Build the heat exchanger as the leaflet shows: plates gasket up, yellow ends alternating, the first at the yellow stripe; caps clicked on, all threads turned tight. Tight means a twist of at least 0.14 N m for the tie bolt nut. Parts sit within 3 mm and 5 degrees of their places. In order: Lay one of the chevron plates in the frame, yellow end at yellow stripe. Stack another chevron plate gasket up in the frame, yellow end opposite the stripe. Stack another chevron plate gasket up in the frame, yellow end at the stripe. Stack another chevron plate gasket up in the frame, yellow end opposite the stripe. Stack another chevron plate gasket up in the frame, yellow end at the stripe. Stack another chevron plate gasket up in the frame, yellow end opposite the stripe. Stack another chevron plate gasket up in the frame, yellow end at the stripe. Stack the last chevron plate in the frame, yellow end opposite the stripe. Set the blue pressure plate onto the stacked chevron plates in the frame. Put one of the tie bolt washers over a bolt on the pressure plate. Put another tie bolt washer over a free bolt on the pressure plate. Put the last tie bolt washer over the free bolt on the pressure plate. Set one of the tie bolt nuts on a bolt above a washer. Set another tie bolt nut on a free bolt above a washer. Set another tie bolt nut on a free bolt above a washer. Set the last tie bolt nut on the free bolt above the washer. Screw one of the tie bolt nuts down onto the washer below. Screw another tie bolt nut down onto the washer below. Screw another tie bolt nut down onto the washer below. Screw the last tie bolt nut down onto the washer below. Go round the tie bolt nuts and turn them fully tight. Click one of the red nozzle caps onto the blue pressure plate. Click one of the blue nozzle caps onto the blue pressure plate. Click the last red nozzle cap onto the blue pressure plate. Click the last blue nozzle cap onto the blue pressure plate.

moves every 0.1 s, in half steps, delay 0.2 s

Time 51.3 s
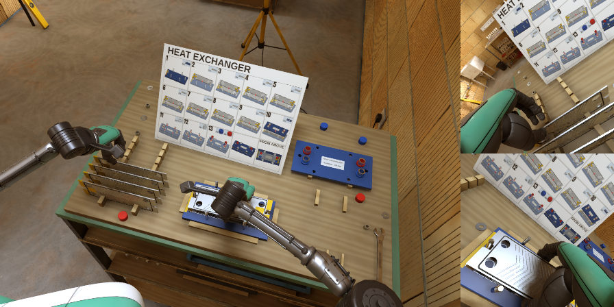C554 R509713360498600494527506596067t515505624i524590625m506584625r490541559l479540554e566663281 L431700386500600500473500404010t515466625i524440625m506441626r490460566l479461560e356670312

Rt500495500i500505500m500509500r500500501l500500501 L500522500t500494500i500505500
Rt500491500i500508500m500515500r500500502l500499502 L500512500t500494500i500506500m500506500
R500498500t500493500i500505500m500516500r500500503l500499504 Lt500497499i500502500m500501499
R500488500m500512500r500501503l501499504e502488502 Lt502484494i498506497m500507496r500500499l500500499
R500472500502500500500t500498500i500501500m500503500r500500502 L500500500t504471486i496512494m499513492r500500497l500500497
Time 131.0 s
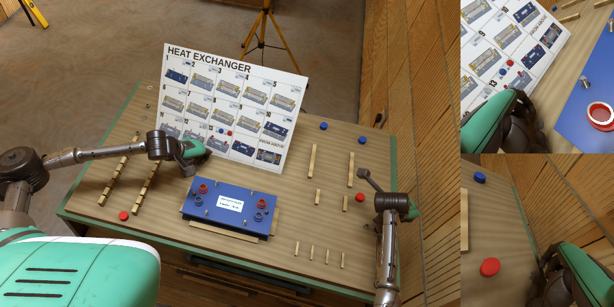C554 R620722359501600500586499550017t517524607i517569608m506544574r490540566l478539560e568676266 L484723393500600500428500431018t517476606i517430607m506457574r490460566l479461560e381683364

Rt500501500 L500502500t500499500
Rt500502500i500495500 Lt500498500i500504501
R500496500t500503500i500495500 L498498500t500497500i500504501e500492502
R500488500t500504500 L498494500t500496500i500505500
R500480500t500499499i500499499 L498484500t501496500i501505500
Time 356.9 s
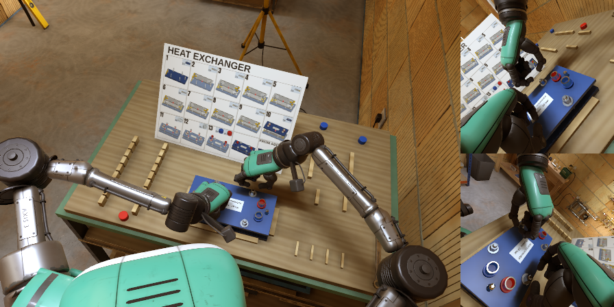C554 R524704370500600501401500513010t518529606i518565608m506544574r490540566l479539560e591664299 L498708350502600504444504417006t518468607i518437608m506457573r490460563l479460556e399649344

L479502502495502503500t500501499r500500502
Lr500500502l500500502
hold
hold
hold
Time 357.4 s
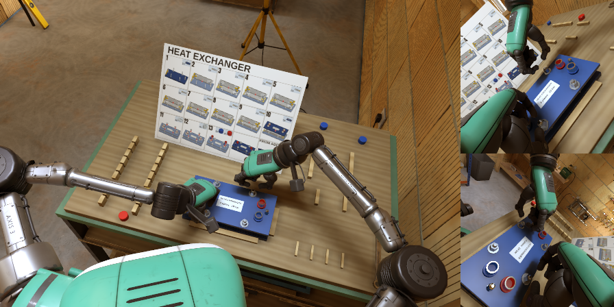C554 R525704370500600501401500513010t518529606i518565608m506544574r490540566l479539560e591664299 L493708351499600500442499418010t518471606i517435608m506457574r490460566l478460559e393651341

R498500498 Ll501501501
R497500495 L498500502
R499498496
hold
hold
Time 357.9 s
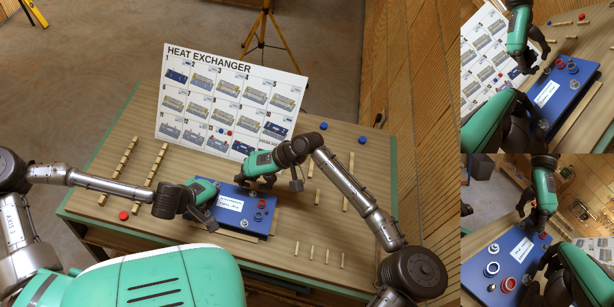C554 R524704369500600501401500513010t518529606i518565608m506544574r490540566l479539560e591664298 L492708351499600500442499418010t518471606i517435608m506457574r490460566l479461560e392651341

hold
L500508500
L500516502
L500518502
L500516500t500497500i500503500
L500510498t500495500i501505500
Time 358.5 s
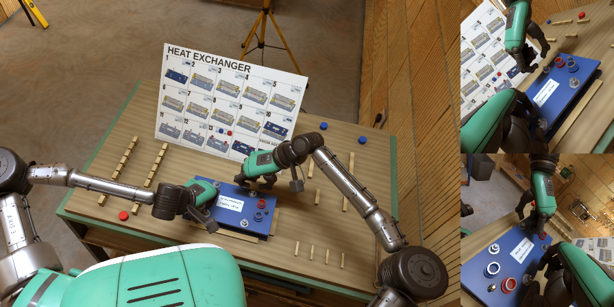C554 R524704369500600501401500513010t518529606i518565608m506544574r490540566l479539560e592664298 L492710351499600500442499418010t518471606i517435608m506457574r490460566l479461560e393652341

L500504500i501505500
L500500500502502500500i501506500
L500500500t500498500i500506500
L500500500500502500500t500503500i500501499
L500500500500504500500t501495497i502507495m500500499r500500498l500500499
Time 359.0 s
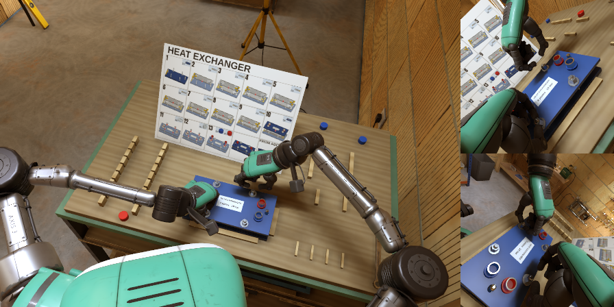C554 R524704369500600501401500513010t518529606i518565608m506544574r490540566l479539560e592664298 L493712351499600501442500419003t518467607i518441609m506457574r490460566l479461560e393653342

L498500498500504500500t502487492i503514490m500500497r500500497l500500497
L498500498500508500500t502481489i504518487
L500500498500516500500t502483490m500500497r500500497l501500497
L500500498500524500500t501482489i503520487m500500497r500500497l501499497e484500490
L500498498500528500500m500500497r500500497
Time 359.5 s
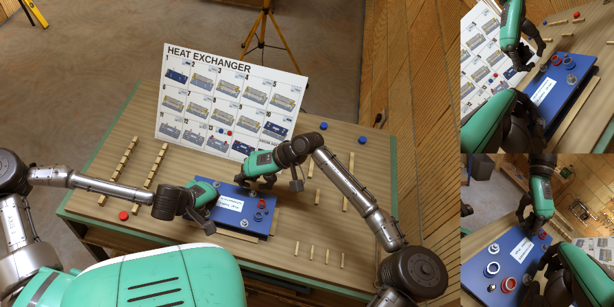C554 R524704369500600501401500513010t518529606i518565608m506544574r490540566l479539560e592664298 L493712351499600500436500423001t518466606i519442608m506457571r490460563l479461557e391653341

L500500500500526500500m500500497r500500497l500500498
L500500498500520500500t501482489m500500497r500500497l500500498
L500500498500514500500
L500500498500510500500i505521485m500500497r500499498l500499498
L500502498500508500500
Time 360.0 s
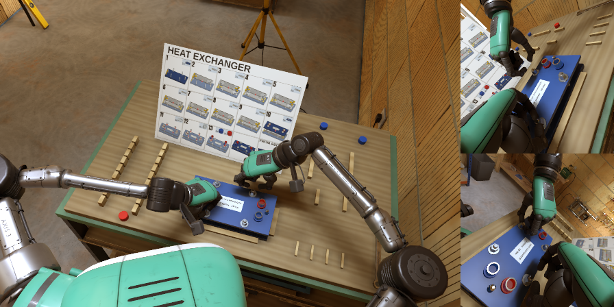C554 R524704369500600501401500513010t518529606i518565608m506544574r490540566l479539560e592664298 L493712352499600501423500436001t520465606i518442609m506457566r491460559l479460553e388654339

L500502498500506500500
L501500496500506500500t499481488m500499498r499499499l500499499
hold
L501502496500504500500
Lm500499500r500499499l500499500
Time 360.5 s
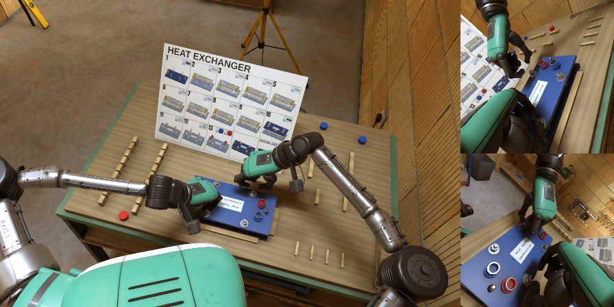C554 R524704369500600501401500513010t518529606i518565608m506544574r490540566l479539560e592664298 L493712352499600501419500441002t520466606i518442609m506456563r490459557l478459551e387654338

hold
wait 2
L501502496498502502500
hold
L501502496500504500500
hold
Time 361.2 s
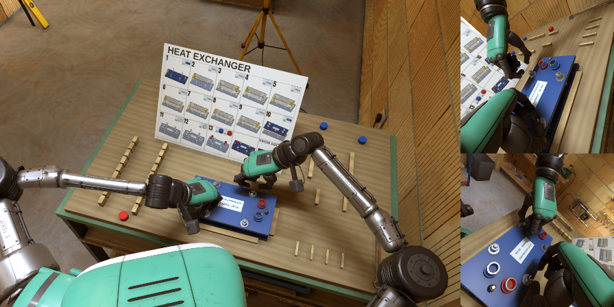C554 R524704369500600501401500513010t518529606i518565608m506544574r490540566l479539560e592664298 L493712352499600500419500441002t520466606i518442609m506455563r490458556l478458551e387654338

hold
L501502496500504502500t498482488r500499500
hold
hold
L501502496500502500500
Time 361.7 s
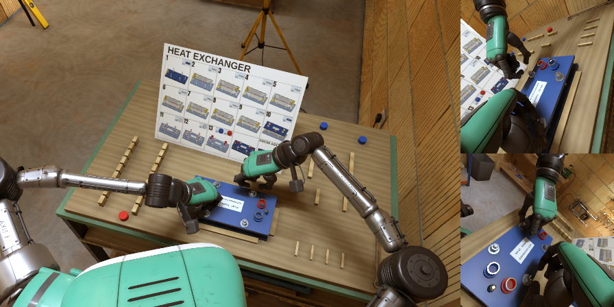C554 R524704369500600501401500513010t518529606i518565608m506544574r490540566l479539560e592664298 L493712352499600501418499443002t520466606i518442609m506455563r490457556l478458551e387654338

hold
L501502496500504500500
hold
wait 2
L503500495500498502500t498490495i502512493
L503500495500494502500t501500500i500501500
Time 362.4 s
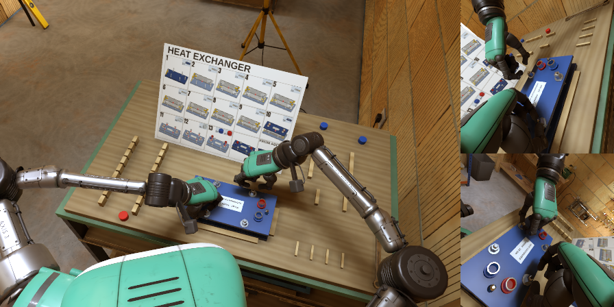C554 R524704369500600501401500513010t518529606i518565608m506544574r490540566l479539560e592664298 L493712352499600501417500445002t520466606i518442609m506455563r490457556l478458551e386655338

L503500495498488500500t500501500i500499500
L501500496500480500500t501502500i500498500
L501500496500462500500t500503501i500498500e524484511
L500500498500448500500t500503500i500497500
L500498500500462500500t499504500i499494499m500501504r500501502l501502502
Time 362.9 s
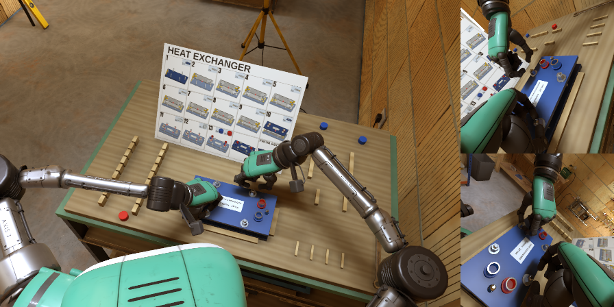C554 R524704369500600501401500513010t518529606i518565608m506544574r490540566l479539560e592664298 L493712351499600500427499431006t520468607i518439609m506455563r490457556l478458551e389653340

Lt498502500i499495499m500501506r500502506l500501503
Lt498501500i500498499m500500506r500501505l501502505
Lm500500506r500501503l500501504
R498498498498504500500t500503500i500497500 Lm500501505r500500502
R493498492496516501500t500505500i501495500 Lm500501504r500500502l500500502
